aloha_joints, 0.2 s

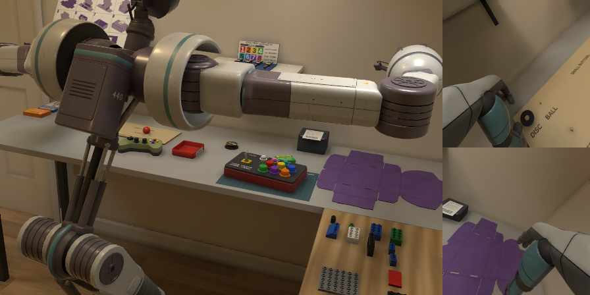R joints 122 84 -90 95 77 -60 23, 714 -634 282, 0 0 -100, 99 -16 0, 119, tips 21 -14 152, 30 130 154, 6 130 155. L joints 85 74 -70 64 107 -43 -32, 740 742 62, 0 -2 -100, -99 17 -1, 30, tips 24 -23 135, 24 -93 136, 8 -54 93. Torso joints 440. Base. Camera -881 -785 729, 83 43 -36, 48 -88 5
[1.484, 1.297, -1.214, 1.113, 1.870, -0.757, -0.555, 0.25, 0.024, -0.023, 0.135, 0.024, -0.093, 0.136, 0.008, -0.054, 0.093, 2.129, 1.466, -1.574, 1.651, 1.352, -1.048, 0.404, 1.00, 0.021, -0.014, 0.152, 0.030, 0.130, 0.154, 0.006, 0.130, 0.155, 0.440, 0.000, 0.000, 0.000]

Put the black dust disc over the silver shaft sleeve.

[1.491, 1.288, -1.254, 1.097, 1.888, -0.723, -0.569, 0.26, 0.024, -0.023, 0.135, 0.024, -0.093, 0.136, 0.008, -0.054, 0.093, 2.132, 1.468, -1.572, 1.652, 1.353, -1.051, 0.403, 1.00, 0.021, -0.014, 0.152, 0.030, 0.130, 0.154, 0.006, 0.130, 0.155, 0.438, 0.000, 0.000, 0.000]
